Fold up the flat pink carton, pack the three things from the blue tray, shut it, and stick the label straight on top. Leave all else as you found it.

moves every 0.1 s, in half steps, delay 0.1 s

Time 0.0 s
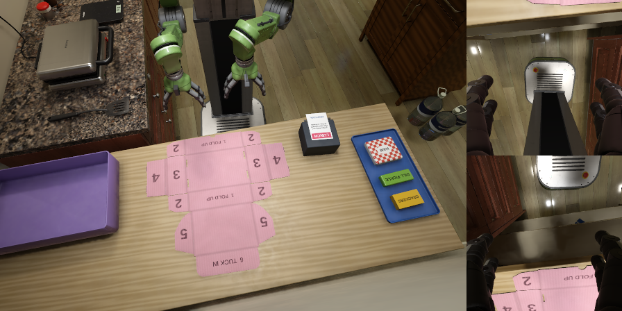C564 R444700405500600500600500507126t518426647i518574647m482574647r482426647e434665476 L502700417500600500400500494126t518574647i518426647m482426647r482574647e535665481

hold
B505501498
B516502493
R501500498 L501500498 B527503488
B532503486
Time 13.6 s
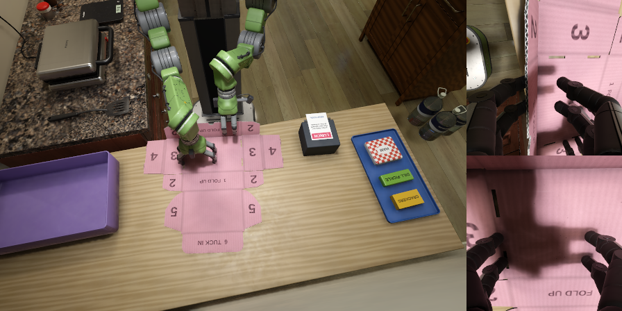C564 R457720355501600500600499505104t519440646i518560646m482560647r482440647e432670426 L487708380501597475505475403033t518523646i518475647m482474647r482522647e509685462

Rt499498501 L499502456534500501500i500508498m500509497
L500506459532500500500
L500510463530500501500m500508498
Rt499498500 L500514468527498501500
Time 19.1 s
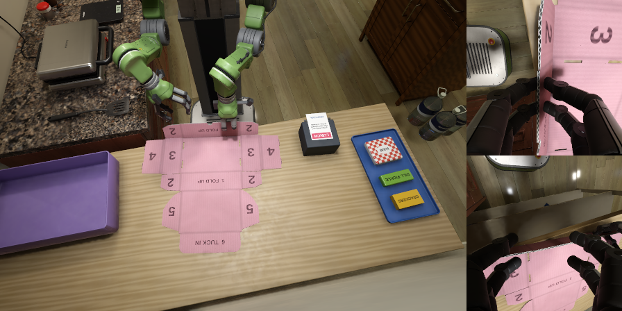C564 R440696392537592492593463507066t518459646i518541646m482540646r482460646e416671467 L487711384500599490503490401000t518505645i518493646m482492646r482505646e508678458

R501500503
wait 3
R490534497509500491500 L499502502
R484564488520500484500 L499504502
R479552472517500486500 L499504502
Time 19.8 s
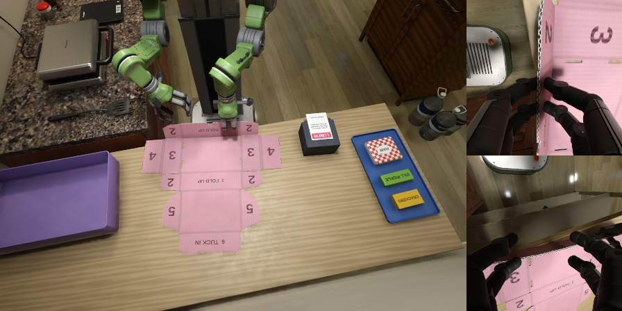C564 R439701392541591497591459505066t518459646i518541646m482541646r482459646e416672467 L487711384500599489503489401000t518505644i518493646m482492646r482505646e508678458

R481522460
R492504452
R506498448r500499500
R522498453 Lt500473482i500546462m500543465r500457465
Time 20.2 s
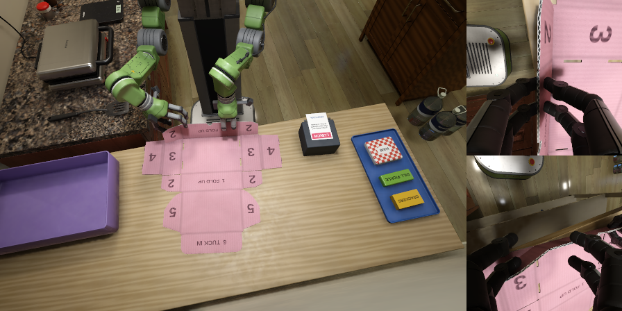C564 R437706383545589502589455502066t518459646i518541646m482541646r482459646e414673457 L487711384500599489503489401000t518504644i518493646m482493645r482505646e508678458

R534498460
R544498467
R549498475
R551498478
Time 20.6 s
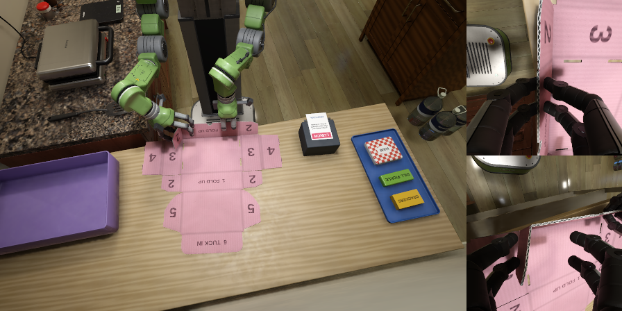C564 R444706374545589502589455502066t518459646i518541646m482541646r482458646e416673448 L487711384500599489504489401000t518504644i518493646m482492645r482505646e508678458

R553498484r500502500
R556498495t500503500
R555498508r500501500
R550500521t500504500
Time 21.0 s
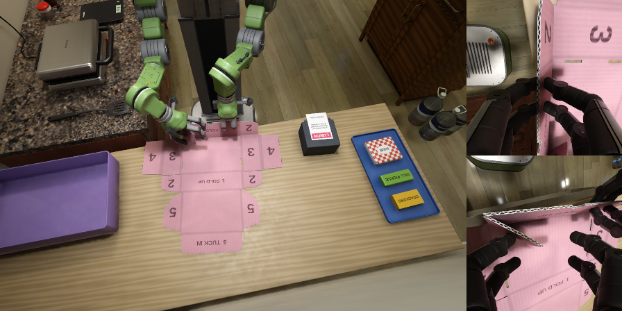C564 R456706371544590501590455503068t518457646i518541646m482541646r482459646e419674443 L487711384500599489504489401000t518504644i518493646m482492646r482505646e508678458

R543500529
R527500522501500498500t500503500 L501504503
R507498504
R497498477
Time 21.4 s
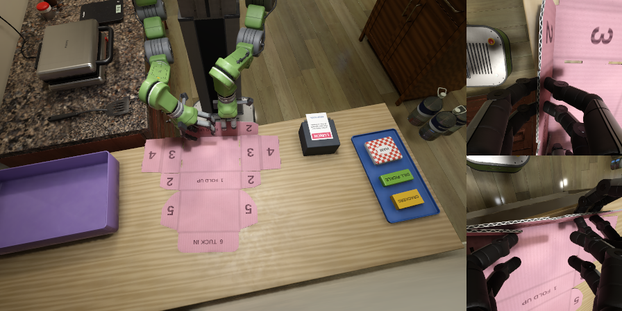C564 R463706375545589501589455503066t518459646i518541646m482541646r482459646e421675446 L487711384500599489503489401000t518505645i518493646m482492646r482504646e508678459

R489494450499500502500
R480490434494500503500
R470490431489500503500t500499500
R457490434484502505500t500498500 Lm500544464r500458466
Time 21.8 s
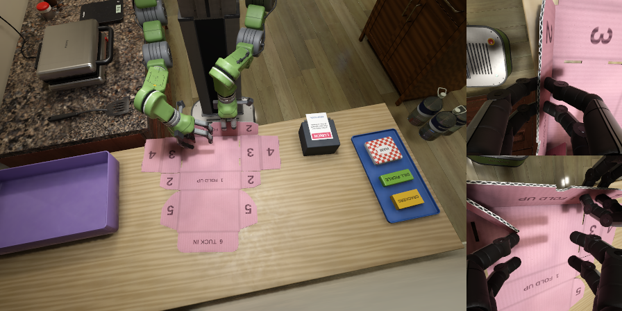C564 R459705362543590499590457504064t518461646i518541646m482541646r482459646e421672436 L487711384500599489503489401000t518505645i518493646m482492646r482504646e508678458

R447492438478502506500
R464494462484500505500
R486496488492500502500
hold
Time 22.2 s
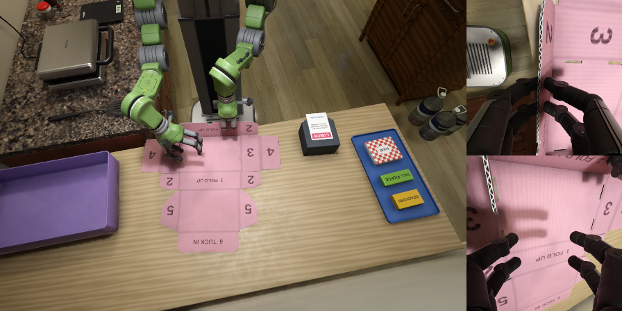C564 R452704353541591489591460508066t518459646i518541646m482541646r482459646e420671433 L487711384500599489503489401000t518505645i518493646m482492646r482505646e508678459

hold
hold
hold
R462490490499500497500
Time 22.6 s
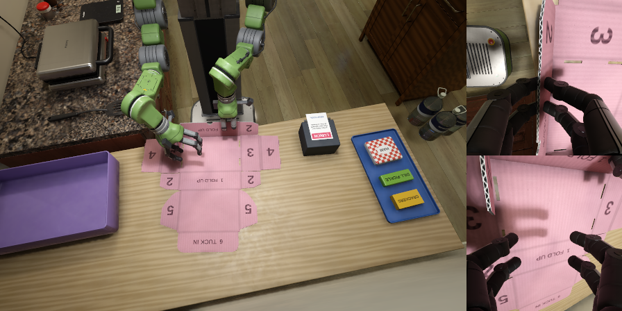C564 R452704353541591489591460509066t518459646i518541646m482541646r482459646e420672433 L487711384500599489503489401000t518505645i518493646m482492646r482505646e508678459

R424480480501502494500
R406474475500502491500
R410478472499500493500 L499502502
R421490460500500496500e464466462 L499490502e499502497
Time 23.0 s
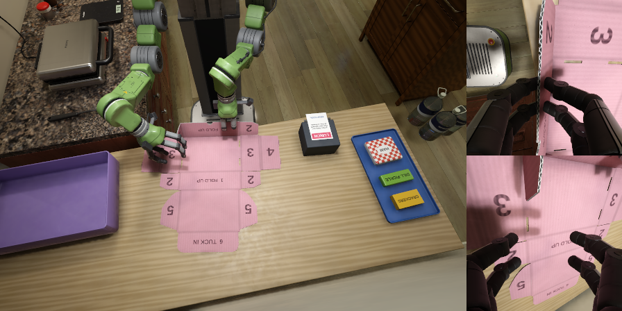C564 R434699348545588488589455508066t518459646i518541646m482541646r482459646e412668428 L487711384500599489503489401000t518505645i518493646m482492646r482505646e508678459

R434506447502500497500 L501474503
R459532443505500498500 L502464501
R484554447509500500500 L502462501
R504568464515502502500 L502462501
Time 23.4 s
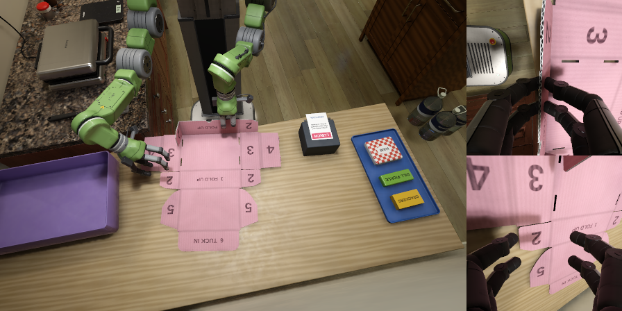C564 R425704337548588492588453507066t518459646i518541646m482541646r482459646e407662420 L487705384500599490503490401000t518505645i518493646m482493645r482505646e508676458

R516568479518502501500e505500450 L503462504
R532542493512500502500e512516470 L503462504e503448506
R541514500e511516488 L501466503e503446506
R546496503e522512501 L501476503
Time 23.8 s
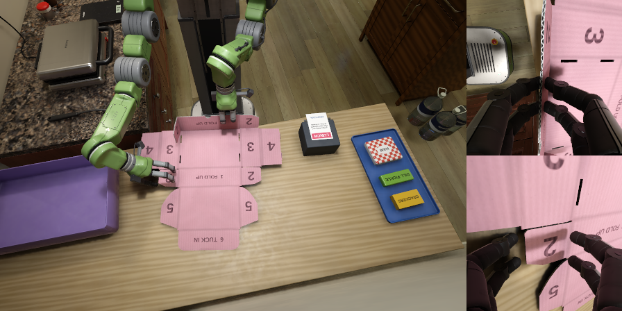C564 R430715333547588502588453502066t518459646i518541646m482541646r482459646e409662409 L487697384500599490503490401000t518505645i518493646m482493645r482505646e508665458

R544502507e520516505 L500494504
R529500502 L501518503
R512498502 L500538500
Rt500502500 L500548500e505526507
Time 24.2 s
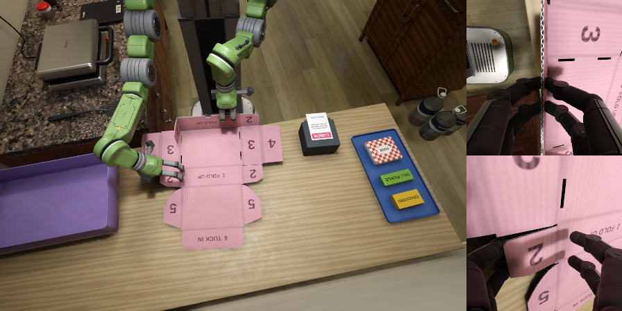C564 R436715333546589501589454502068t518457646i518541646m482541646r482459646e412664410 L487699384500600490503490401000t518505645i518493646m482494645r482506646e508666458

R503494504t500503500e501496498 L499546502e502526508
R511476504497502501500e504498505 L500546504e502528505
R523458504495502502500e510502506 L501544503e501514503
R534454505488500505500e508498502 L501528503e501516503
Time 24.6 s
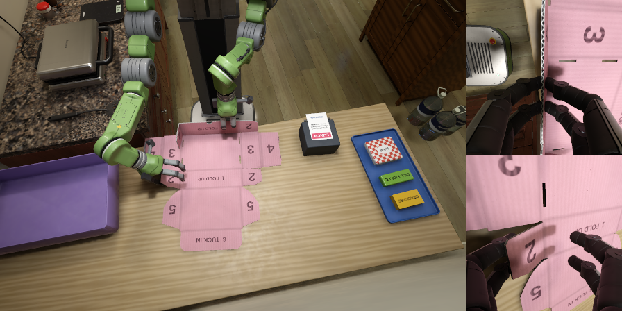C564 R437712334546589500589454501066t518459647i518541646m482541646r482459646e412664411 L487709384500599490503490401000t518505645i518493646m482493645r482505646e509672460

R541460505486500508500e524512518 Le499510497
R552474506487500511500t501501500
R557486505490502513500
R557496500497502514500
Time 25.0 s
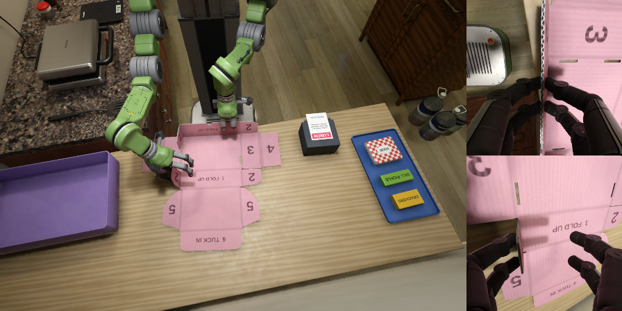C564 R448705334539592490592461505066t519459647i518541646m482541646r482459647e419667415 L487710384500599489503489401000t518505645i518493646m482493645r482505646e509673460

R557508500504500514500
R554518498508500514500
R549528498512502511500t499501500
R540536497514502508500
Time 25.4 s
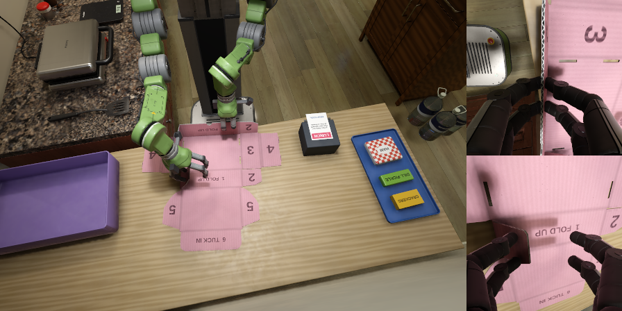C564 R459709334530595495595470503066t519459647i518541646m482541646r482459646e427663412 L487710384500599489503489401000t518505645i518493646m482493645r482505646e509673460

R531540499510500506500
R518526501505500503500
R506508506
R499492522498500499500t500499500
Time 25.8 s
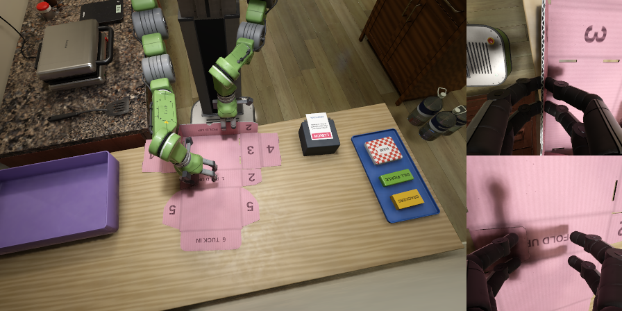C564 R463714334527596500596473501065t518460647i518541646m482541646r482459646e430661409 L487710384500599489503489401000t518505645i518493646m482493645r482505646e509673460

R495484541496500500500
R492480551494500499500
R489478551495500497500
R473478549494498494500
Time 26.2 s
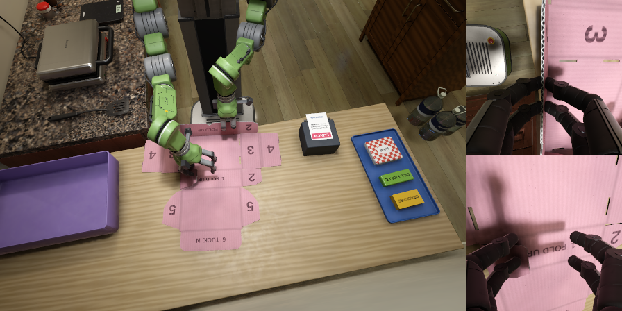C564 R462711342528596497596472502066t518459647i518541646m482541646r482459646e429667416 L487710384500599489503489401000t518505645i518494646m482493645r482505646e509673460

R454478545494498490500
R438478541494498485500
R436480537493498484500
R458488522
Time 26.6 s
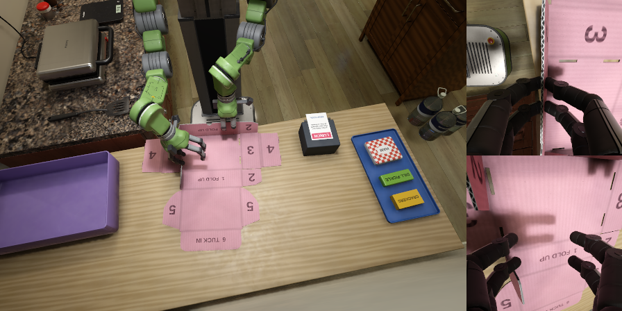C564 R452706351536593492593465505066t518459647i518541646m482541646r482459646e423674427 L487710384500599489503489401000t518505645i518493646m482493645r482505646e509673460

R484494507500500496500
hold
hold
hold
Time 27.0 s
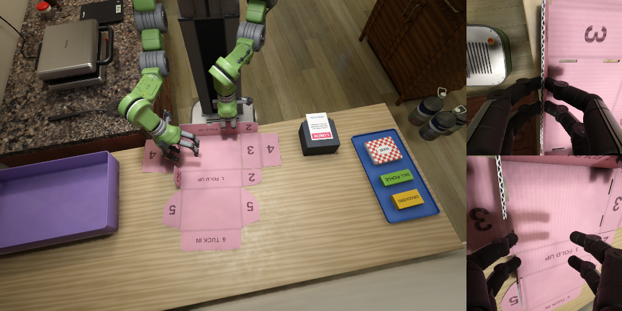C564 R449705353539592491592461505066t518459647i518541646m482541646r482459646e419676430 L487710384500599489503489401000t518505645i518493646m482493645r482505646e509673460

hold
R500500500
R498500499
hold
hold
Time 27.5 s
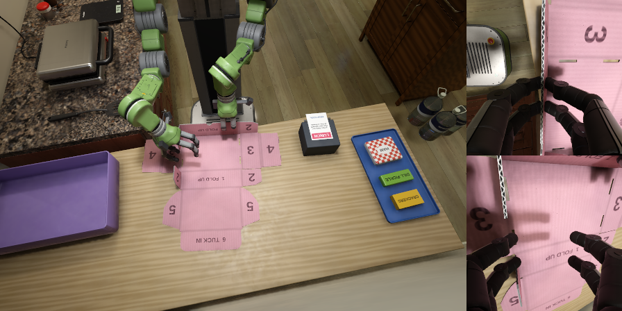C564 R448705353539592491592462505066t518459647i518541646m482541646r482459646e419676430 L487710384500599489503489401000t518505645i518493646m482493645r482505646e509673460

hold
R458486502507498495500
R414472502513496489500
R391470506514496487500
R391478510511496488500
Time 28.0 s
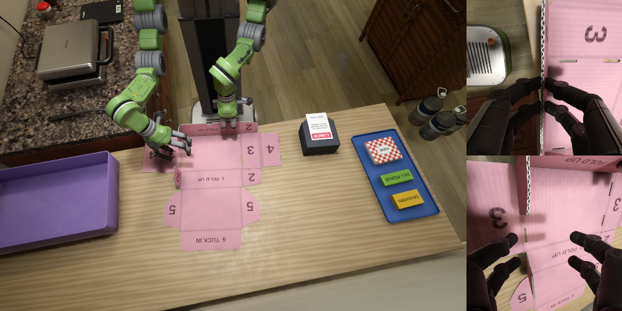C564 R440702353542590496591458504066t518459647i518541646m482541646r482459646e415672428 L487710384500599489503489401000t518505645i518493646m482493645r482505646e509673460

R393492518507498492500
R396506526503500495500 L503508502
R404522531502500497500 L503492502
R417536529500500496500 L503472502
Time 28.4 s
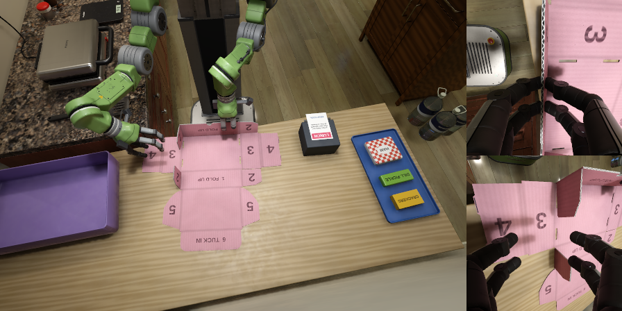C564 R416700357549587501587451503066t518459647i518541646m482541646r482459646e404666428 L487710384500599489503489401000t518505645i518494646m482493645r482505646e509673460

R455558523501498494500 L502454501
R493574517502500492500 L501454503
R525550509501500494500 L501472503
R543516506 L501492503
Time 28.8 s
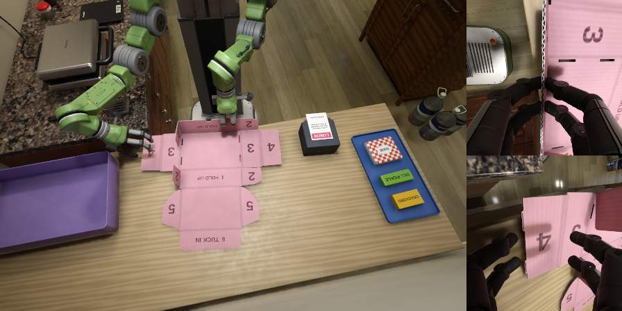C564 R406712361554584503584446503066t518459647i518541646m482541646r482459646e399671431 L487703384500599490503490401000t518505645i518494646m482493645r482505646e509669459

R551500503 L503518504
R550498505 L503538502
R530498503 L502548501
R515498502t500503500 L499544502
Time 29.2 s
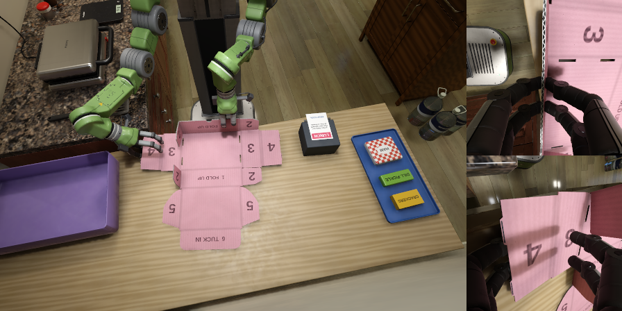C564 R415714362554584503584446503068t518457647i518541646m482541646r482459646e403675433 L487706384500599490503490401000t518505645i518494646m482493645r482505646e509671459

R520490502 L499528502
R531480502e511492504 L500516504
R538462501499500502500 Lt500471479i500544464m500541467r500456463
R539444499499500506500
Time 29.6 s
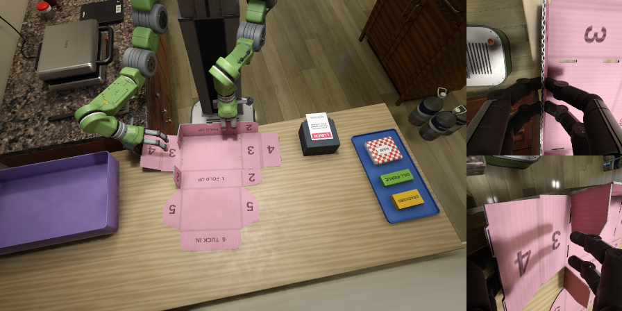C564 R421711362554584502584446503066t518459647i518541646m482541646r482459646e406674434 L487710384500599489503489401000t519505645i518494646m482493645r482505646e509673460

R543440501500500512500
R549440502499500513500t501502500
R556446502499500513500
R561454502500500512500
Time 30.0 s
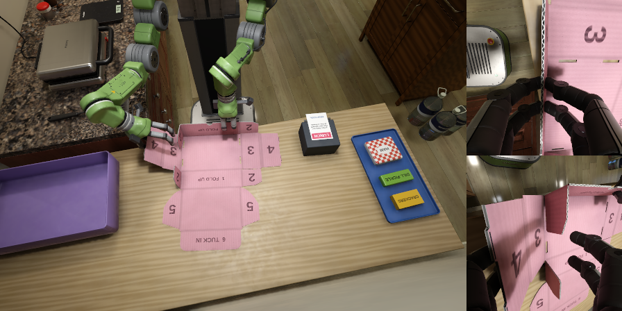C564 R429700363548588502588452504066t518459647i518541646m482541646r482458647e410670434 L487710384500599489503489401000t519505645i518493646m482493645r482505646e509673460

R568464501501500510500
R571474501501500507500
R572484502500500504500t499501500
R569494504r500501500
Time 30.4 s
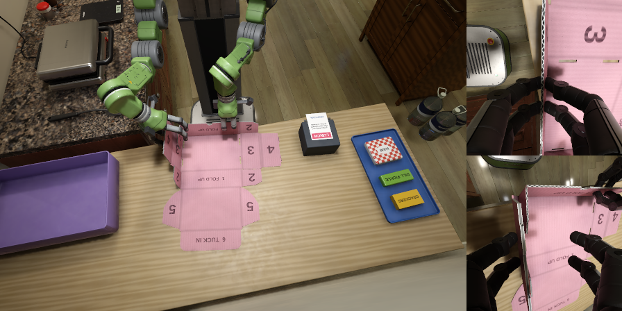C564 R443692363541591502591459503066t519459647i518541646m482541646r482458647e416666432 L487710384500599489503489401000t519505645i518493646m482493645r482505646e509673460

R543498501
R515498506498500499500r500502500
R496498539489500499500t500503500r500503500
R487500576480500498500
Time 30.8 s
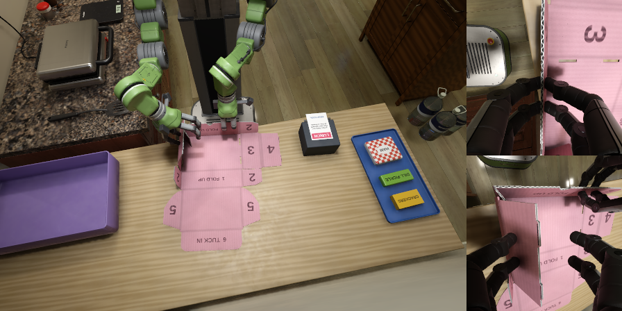C564 R452691364540592500592460504067t518458647i518541646m482541646r482458647e420669435 L487710384500599489503489401000t519505645i518493646m482493645r482505646e509673460

R483500596476500498500t500503500
R483500596476500498500
R484500594478498499500r500499500 L501510503
R486500586480498498500t500499500r500500501 L499506502
